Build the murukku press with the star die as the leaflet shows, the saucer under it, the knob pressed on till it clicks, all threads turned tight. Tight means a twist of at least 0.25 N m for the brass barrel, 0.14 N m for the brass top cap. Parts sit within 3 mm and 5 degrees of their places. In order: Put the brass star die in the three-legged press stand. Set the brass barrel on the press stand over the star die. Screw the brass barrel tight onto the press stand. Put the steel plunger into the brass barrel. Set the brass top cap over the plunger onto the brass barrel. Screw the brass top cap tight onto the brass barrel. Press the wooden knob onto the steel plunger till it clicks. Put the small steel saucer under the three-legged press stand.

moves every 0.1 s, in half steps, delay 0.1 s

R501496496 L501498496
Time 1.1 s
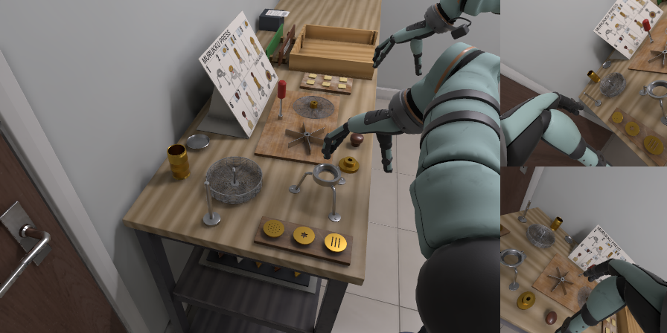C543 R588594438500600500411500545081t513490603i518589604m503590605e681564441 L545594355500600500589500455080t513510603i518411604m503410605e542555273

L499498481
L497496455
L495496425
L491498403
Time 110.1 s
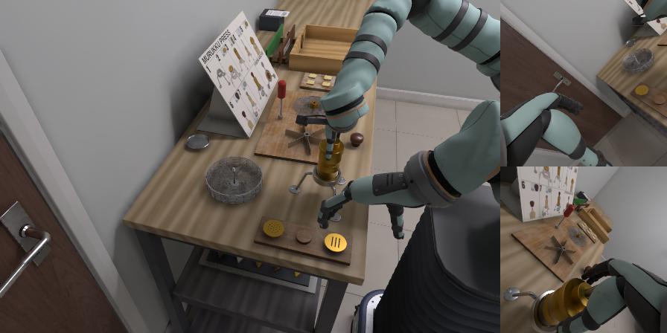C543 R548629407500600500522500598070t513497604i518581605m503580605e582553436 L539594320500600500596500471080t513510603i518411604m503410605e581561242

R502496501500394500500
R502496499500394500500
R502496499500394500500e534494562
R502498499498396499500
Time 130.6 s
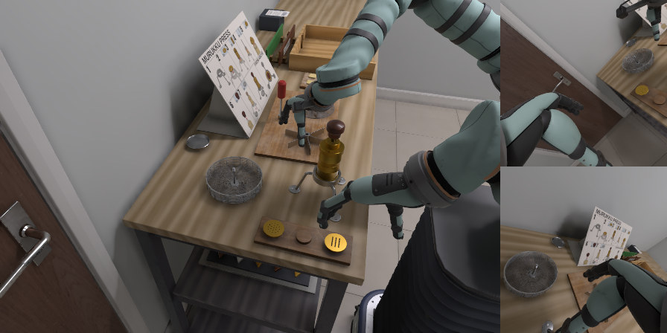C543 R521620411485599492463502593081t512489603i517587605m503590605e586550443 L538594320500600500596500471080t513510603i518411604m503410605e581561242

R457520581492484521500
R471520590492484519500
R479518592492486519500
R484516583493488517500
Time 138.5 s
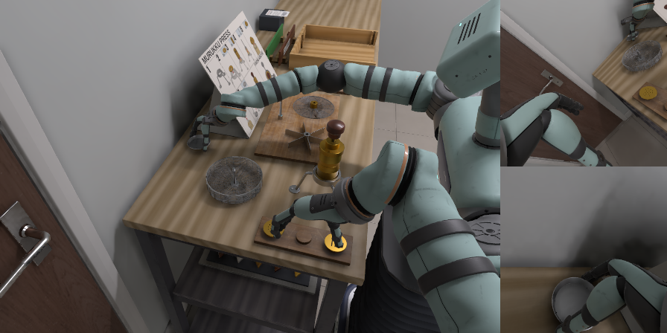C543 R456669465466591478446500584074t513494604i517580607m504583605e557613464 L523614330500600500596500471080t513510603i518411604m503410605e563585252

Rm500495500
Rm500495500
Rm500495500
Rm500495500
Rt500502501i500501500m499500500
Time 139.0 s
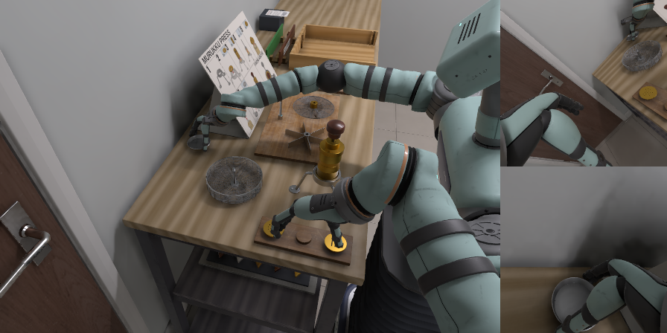C543 R456669465466591478446500584076t513493604i517586605m504576605e557613464 L523614330500600500596500471080t513510603i518411604m503410605e563585252

Rt500507502i500498501m500499500
Rt500512503i500495502m500498500
Rt500512503i500494502m500496500
R509484498500504500500t499509502
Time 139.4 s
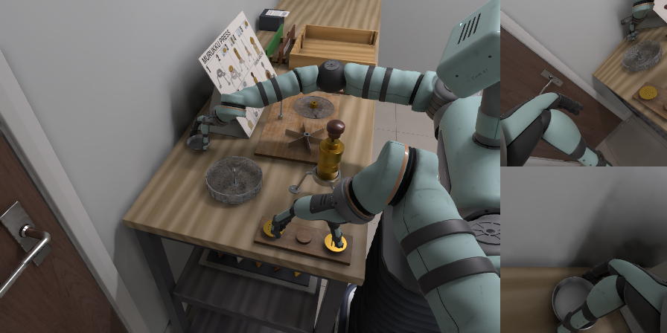C543 R456669465466591478446500584071t513496605i517582606m503578605e557613464 L523614330500600500596500471080t513510603i518411604m503410605e563585252

R514464494498510499500m500493499
R533450481498514499500
R557446463500518500500
R575448451500522500500m501494500
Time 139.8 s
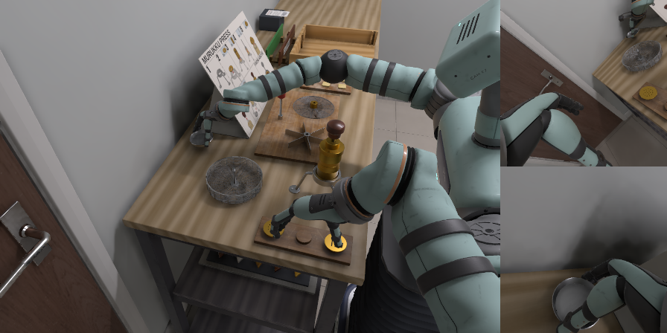C543 R461662462464591480453500588070t512496605i517581607m503577605e559607467 L523614330500600500596500471080t513510603i518411604m503410605e563585252

R579450451500522500500
R579452451501522498500
R578454448499522498500
R578454448499522498500
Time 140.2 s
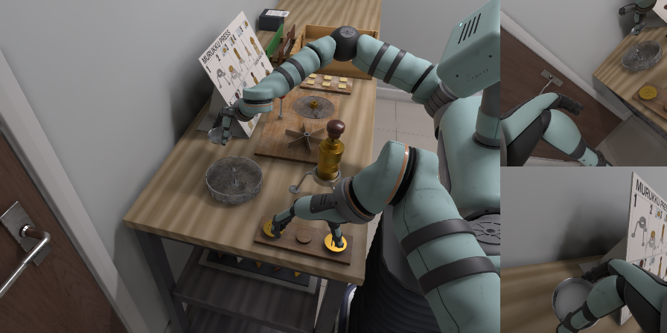C543 R478651451460591487468500595070t512496605i517581607m504577605e564593472 L523614330500600500596500471080t513510603i518411604m503410605e563585252

R579452453501522498500
R582452458501522498500
R585452461499522498500
R587452466499522498500
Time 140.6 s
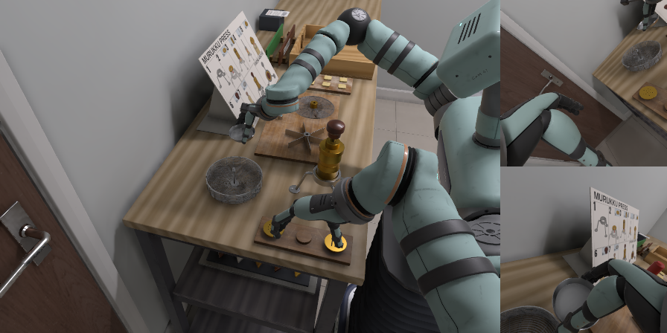C543 R495642441458591493485500599070t512496605i517581607m504577605e567581470 L523614330500600500596500471080t513510603i518411604m503410605e562585252

R590452472501524498500
R590452479501524496500e519462493
R591454483499522496500e524462497
R591454483499522498500e526460495
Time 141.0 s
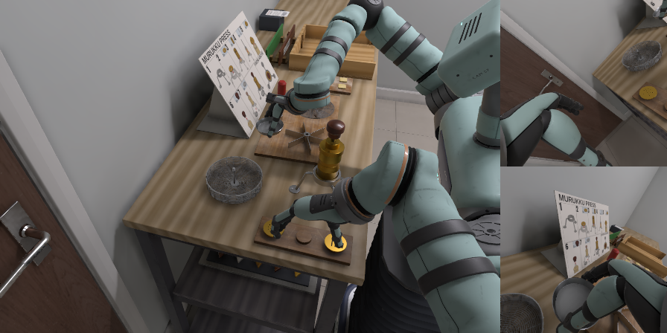C543 R515631435459591501502500600070t512496605i517581607m504577605e572571468 L523614330500600500596500471080t513510603i518411604m503410605e562585252

R593454484501522498500e525464493
R590452485501522498500
R590452485499524498500
R577468487499522498500
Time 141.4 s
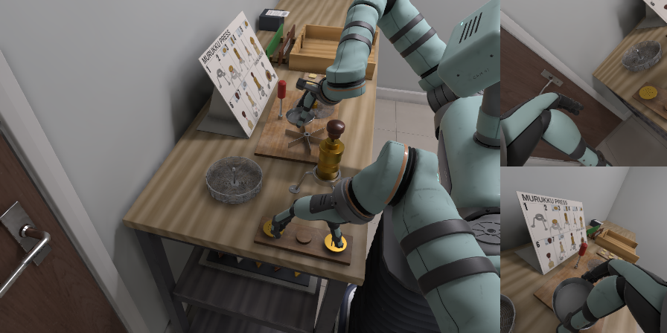C543 R534622432459591507518501598070t512496605i517581607m504577605e579562467 L523614330500600500596500471080t513510603i518411604m503410605e562585252

R551496490501518498500
R527508493501512498500t501508502
R511504497
hold
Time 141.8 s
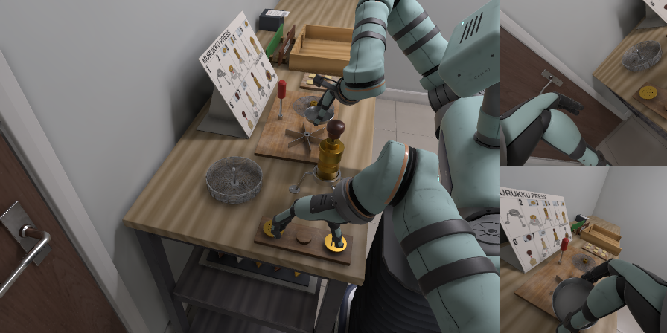C543 R544621430461591512529500596070t513496605i517580607m504577605e580559466 L523614330500600500596500471080t513510603i518411604m503410605e562585252

hold
hold
R503498503 B497498500
B486492500
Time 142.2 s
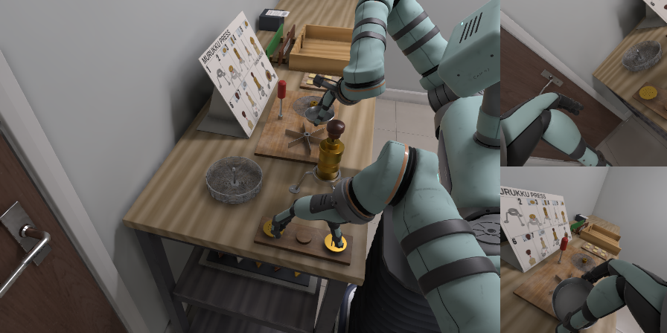C543 R544621430461591512530500596070t513496605i517580607m504577605e580559466 L523614330500600500596500471080t513510603i518411604m503410605e562585252

B472484501
B462478502
B458475502
B460476501
